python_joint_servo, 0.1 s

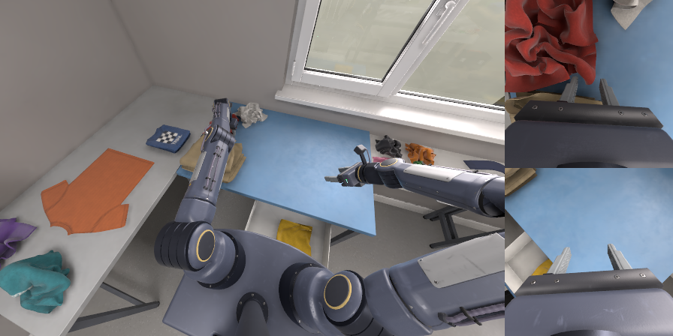R joints 17 27 9 112 20 22 -82, 497 -186 960, 37 44 -82, 77 -64 0, 70. L joints 10 85 -61 20 48 67 -25, 715 389 818, 19 0 -98, 0 -100 0, 41. Torso joints 553. Base. Camera 41 22 1554, 53 18 -83, 32 -95 0
right.servo_j([0.302, 0.472, 0.151, 1.958, 0.352, 0.381, -1.428])
right.gripper.move(0.070)
left.servo_j([0.171, 1.486, -1.072, 0.341, 0.839, 1.161, -0.445])
left.gripper.move(0.041)
torso.move(0.553)
base.move(0.000, 0.000, 0.000)

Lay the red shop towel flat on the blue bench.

left.servo_j([0.181, 1.499, -1.070, 0.328, 0.838, 1.156, -0.441])
left.gripper.move(0.038)
